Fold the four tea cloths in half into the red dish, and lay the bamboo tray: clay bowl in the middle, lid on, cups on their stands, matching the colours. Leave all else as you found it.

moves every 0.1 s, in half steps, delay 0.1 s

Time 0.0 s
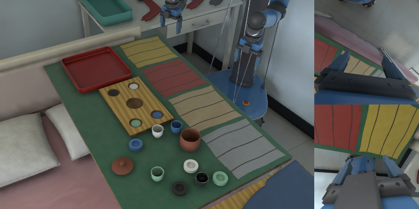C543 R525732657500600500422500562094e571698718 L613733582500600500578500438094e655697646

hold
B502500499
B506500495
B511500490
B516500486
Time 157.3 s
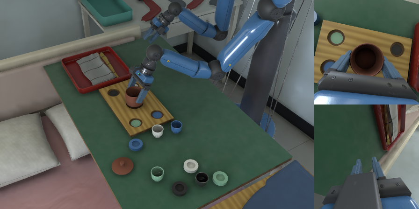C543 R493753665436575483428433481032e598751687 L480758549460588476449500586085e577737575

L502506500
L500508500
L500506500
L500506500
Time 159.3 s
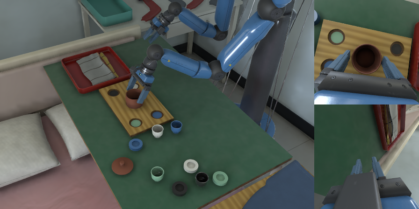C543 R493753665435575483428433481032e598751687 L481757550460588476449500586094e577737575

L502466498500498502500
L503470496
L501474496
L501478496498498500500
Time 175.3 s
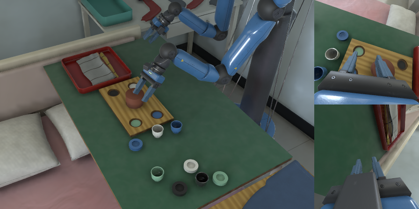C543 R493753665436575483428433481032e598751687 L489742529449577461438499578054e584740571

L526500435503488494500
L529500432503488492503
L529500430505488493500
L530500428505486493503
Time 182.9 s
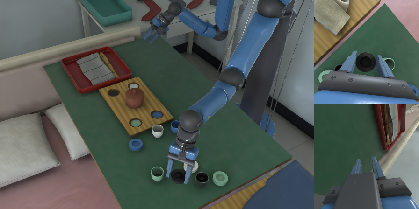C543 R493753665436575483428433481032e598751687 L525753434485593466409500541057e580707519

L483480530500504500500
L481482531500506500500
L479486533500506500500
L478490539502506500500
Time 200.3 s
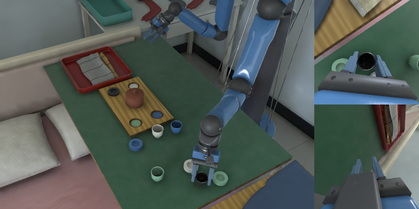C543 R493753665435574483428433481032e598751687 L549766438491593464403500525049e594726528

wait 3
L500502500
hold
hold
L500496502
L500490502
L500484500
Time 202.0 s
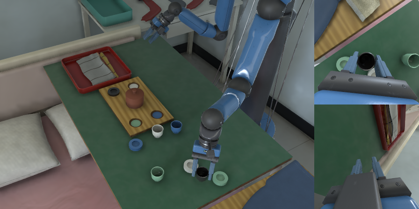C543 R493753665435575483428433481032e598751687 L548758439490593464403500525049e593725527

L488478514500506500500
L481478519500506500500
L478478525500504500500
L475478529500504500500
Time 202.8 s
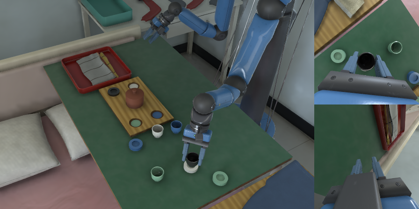C543 R493753665436575483428433481032e598751687 L539749450487593465406500533049e589725530

L464488539500510500500
L459490542500512500500
L454488546500512500500
L450490551500510500500
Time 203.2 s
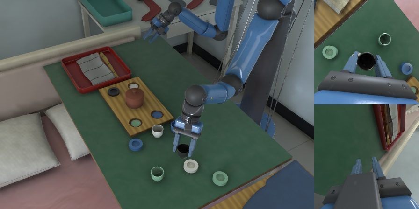C543 R493753665436575483428433481032e598751687 L530747459485593466409500541049e586726534

L447490552500510500500
L445490556502512500500
L440490557502512500500
L440490559500512500500
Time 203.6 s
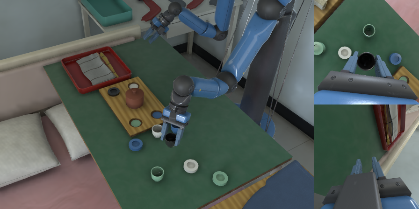C543 R493753665436575483428433481032e598751687 L518745471482593467412500548049e581726539

L440492561500512500500
L439494563500512500500
L439494565500512500500
L441494566500512500500
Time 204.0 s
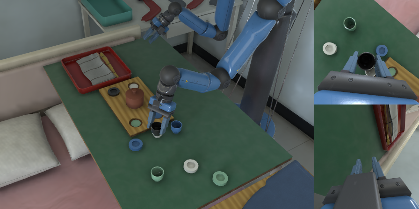C543 R493753665436575483428433481032e598751687 L504743484479593469417500556049e575725544

L445496564500512500500
L450496563500512502500
L452498561502510502500
L452498561502510500500
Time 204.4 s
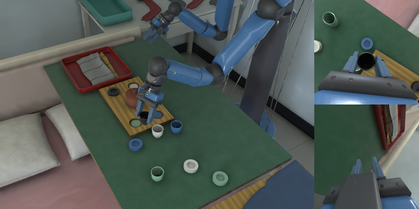C543 R493753665436575483428433481032e598751687 L492742499476593471422500563049e569724550

L454498564500512500500
L456500564500510500500
L453500566500510500500
L453498566500510500500
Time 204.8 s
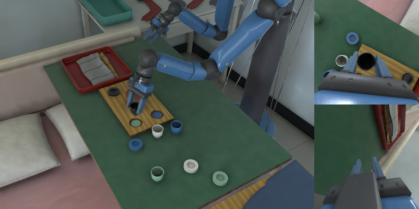C543 R493753665436575483428433481032e598751687 L482743513474593473428500569049e564722556

L456498564500510500500
L458498562500510502500
L458498560500510502500
L460500559502510500500
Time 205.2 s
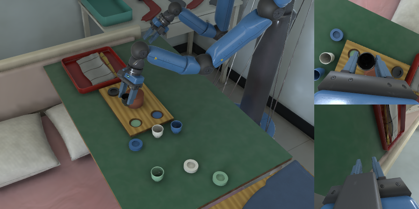C543 R493753665436575483428433481032e598751687 L472742527472593475433500574049e559720562

L463500557502510500500
L465498555500510500500
L470498552500508500500
L472498548500508500500
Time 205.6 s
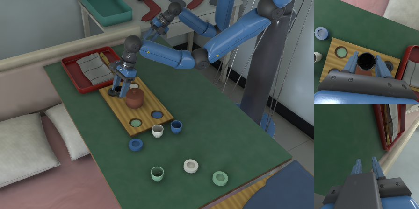C543 R493753665436575483428433481032e598751687 L463743539471593477439500579049e555716567

L473500546500508500500
L477502545500506500500
L480504548500506502500
L485510546500506502500
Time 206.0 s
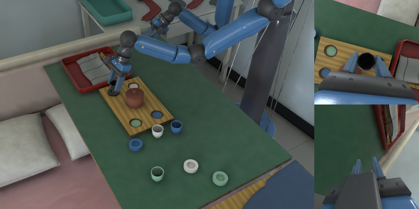C543 R493753665436575483428433481032e598751687 L458743550470593479443500582049e551713572

L487512546500504500500
L487514543500504500500
L490514539500506500500
L493516533
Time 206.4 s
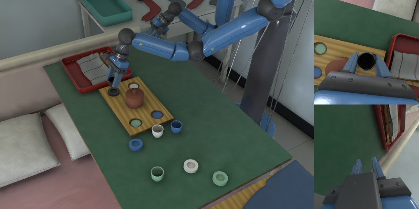C543 R493753665436575483428433481032e598751687 L455746560469593479446501584049e550712577

L494514527502504500500
L497514520
L498514516500504500500
L498516512
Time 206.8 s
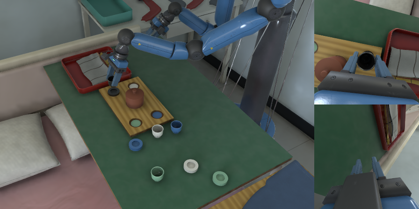C543 R493753665436575483428433481032e598751687 L453750565468593481449500586049e550712579

L499516508
L499516506
L497516504
L499516504
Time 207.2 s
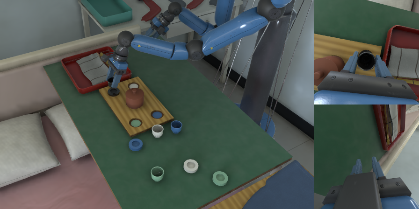C543 R493753665436575483428433481032e598751687 L453753567468593481449500586049e551712580

L499514504
L500514502
L500512500
hold
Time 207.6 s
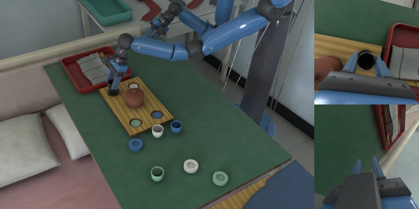C543 R493753665436575483428433481032e598751687 L453757568468593481449500586049e551713580

hold
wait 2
L502502500
L502504500
L500504500
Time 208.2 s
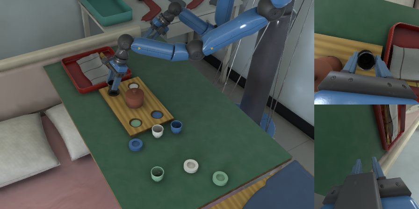C543 R493753665436575483428433481032e598751687 L453758568468593481449500586049e551713580

L500504500
L500506500
L502508500
L502506500
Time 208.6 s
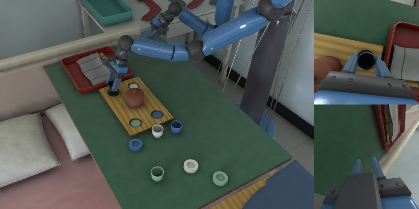C543 R493753665436575483428433481032e598751687 L453759568468593481449500586049e551713580

L500506500
L500504498
L500502498
L500502500
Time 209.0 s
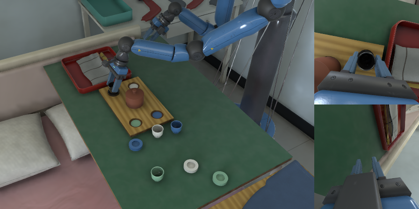C543 R493753665436575483428433481032e598751687 L453761567468593481449500586049e551713580

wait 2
L500502500500500500519
L500500500
hold
L500498500
L500490500
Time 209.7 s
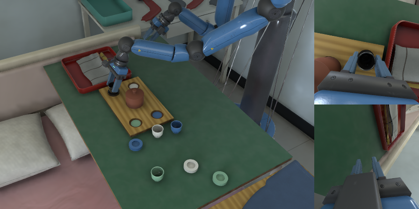C543 R493753665436575483428433481032e598751687 L453761567468593481449500586053e551713580

L500482500
L500476500
L500472500
L500468500
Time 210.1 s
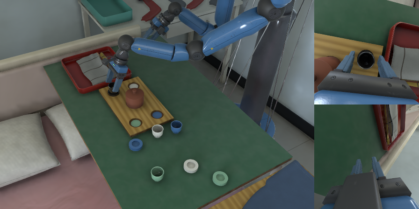C543 R493753665436575483428433481032e598751687 L453757567468593481449500586068e551713580

L502470500
L502476500
L500480500
L500488500
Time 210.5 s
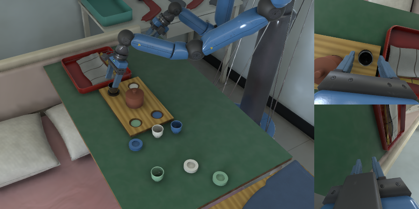C543 R493753665436575483428433481032e598751687 L453751567468593481449500586068e550712580

L500496500
hold
hold
L504496490500498500500
L507490483500496500500
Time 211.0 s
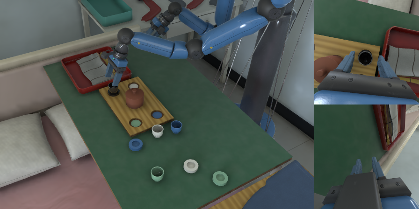C543 R493753665436575483428433481032e598751687 L453750567468593481449500586068e550712580

L510488477500494500500
L512488476500494500500
L515488472500496500500
L515486468500494500500
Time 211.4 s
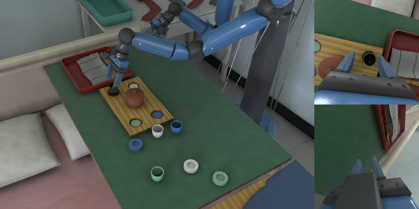C543 R493753665436575483428433481032e598751687 L455747563469593480446500584068e551712578

L518486464500492500500
L520486465500494500500
L520486461500494500500
L523488457500492500500
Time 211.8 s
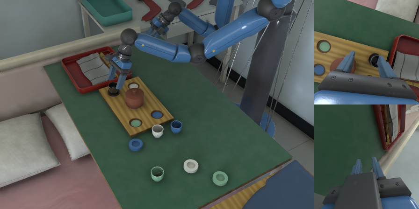C543 R493753665436575483428433481032e598751687 L459744555469593479442500582068e552715575

L526490453500490500500
L528492450500490500500
L530492448500490500500
L533496446498490498500
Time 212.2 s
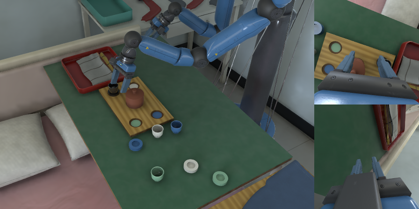C543 R493753665436575483428433481032e598751687 L464742545470593477437499578068e555717571

L538500441498490498500
L542502440500488500503
L545502434500486500500
L549502431500486500500
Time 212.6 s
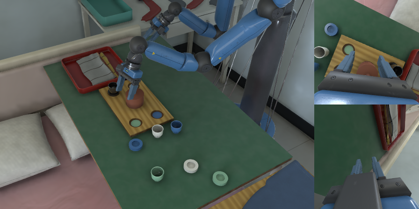C543 R493753665436575483428433481032e598751687 L472742532473593474431500572068e559720565

L554504427500486500500
L558506428500486500500
L560506426500484500500
L562506425500484500500
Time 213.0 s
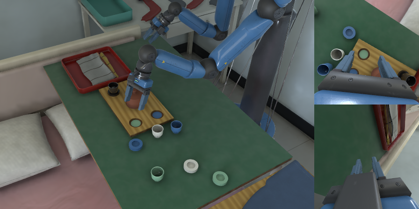C543 R493753665436575483428433481032e598751687 L484743516476593472423500564071e565724559

L562506425498486500500
L564508427498486498500
L564508427500484498500
L564508429500484500500
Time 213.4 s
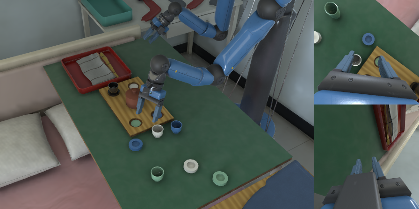C543 R493753665436575483428433481032e598751687 L498744500479593469416500555071e572728552

L563506433500486500500
L563506435500486500500
L564508437498486500500
L568508440498488500500
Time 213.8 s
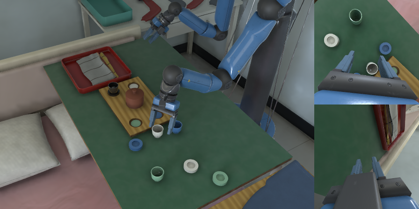C543 R493753665436575483428433481032e598751687 L512746484483593467411500545071e578729546

L571508444500488500500
L573508447500488500500
L575510449500488500500
L574510453500490500500
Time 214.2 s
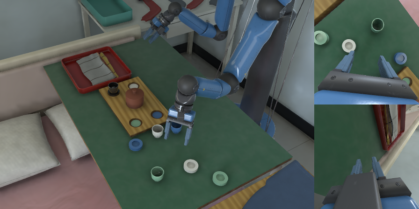C543 R493753665436575483428433481032e598751687 L528748471486593465407500536071e586732542

L570510454500490498500
L567510458500488498500
L563510461500488500500
L558510463498490500500
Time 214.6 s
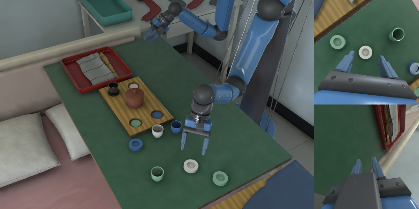C543 R493753665436575483428433481032e598751687 L544751461489593465404500528071e592733539

L550510465498490500500
L545510469500490500500
L539510470500492500500
L533510473500494500500
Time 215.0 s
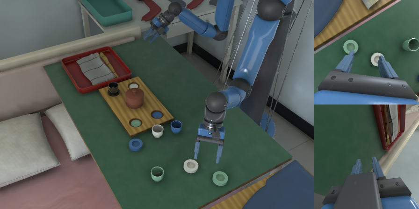C543 R493753665436575483428433481032e598751687 L555753453492593464402500521071e597734536

L528512476500496500500
L528512478500496500500
L523510481500496500500
L521510483498496500500
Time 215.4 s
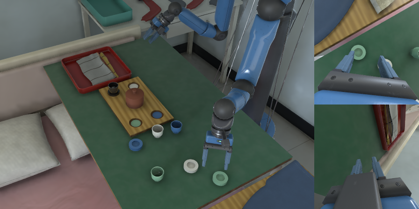C543 R493753665436575483428433481032e598751687 L562756448493593464401500517071e600733534

L519510485498496498500
L516510486500496498500
L512508488
L510508489500498500500
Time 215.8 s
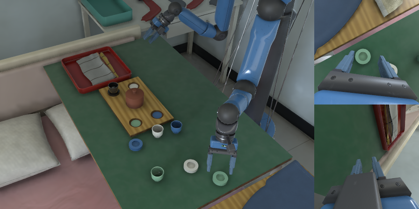C543 R493753665436575483428433481032e598751687 L566758444495593463401501514071e601733533

L507504495
hold
hold
hold
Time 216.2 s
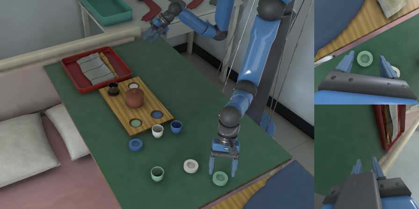C543 R493753665436575483428433481032e598751687 L568759443496593463401500513071e602733533

L500504500
L502510498
L502516498
L502518498
L502520500
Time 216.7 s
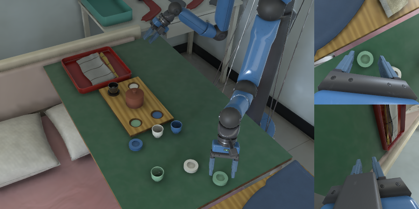C543 R493753665436575483428433481032e598751687 L568761442496593463401501513071e602733533

L502520500
L502518500
L500516500
L500516500
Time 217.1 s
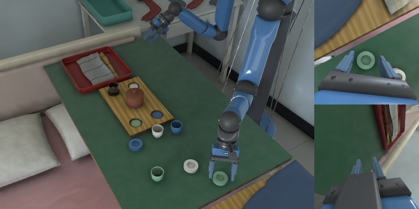C543 R493753665436575483428433481032e598751687 L568766443496593463401501513071e603734534

L500514500
L500510500
L500508500
hold
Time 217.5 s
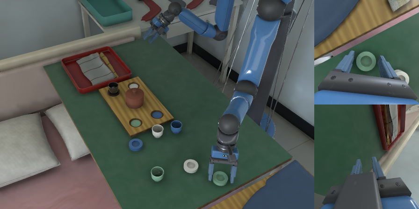C543 R493753665436575483428433481032e598751687 L568769442496593463401501513071e603734535

hold
L500498500500500502494
hold
hold
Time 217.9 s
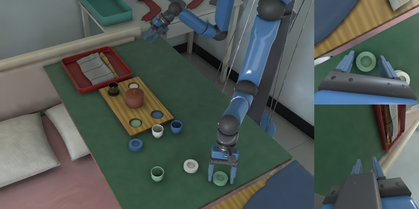C543 R493753665436575483428433481032e598751687 L568770442495593463401500513071e603734535

hold
L500500500500500500494
hold
L500500500500500500494
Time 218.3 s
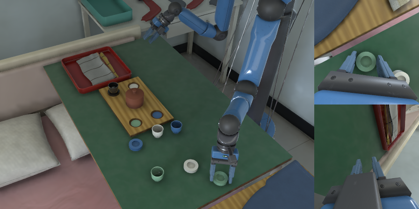C543 R493753665436575483428433481032e598751687 L568770442495593463401500513059e603735535

hold
hold
hold
L500492500500500500494
L500486502
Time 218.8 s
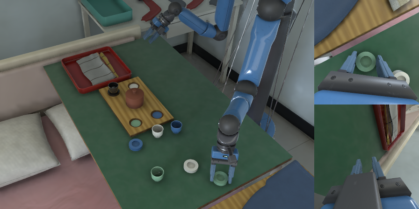C543 R493753665436575483428433481032e598751687 L568770442495593463401500513057e603735535

L500482502
L500480502
L498478502
L496478501
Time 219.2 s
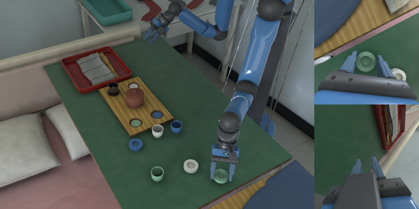C543 R493753665436575483428433481032e598751687 L568766443495593463401500513057e603734534

L495478503
L493478505
L487478506
L480478511
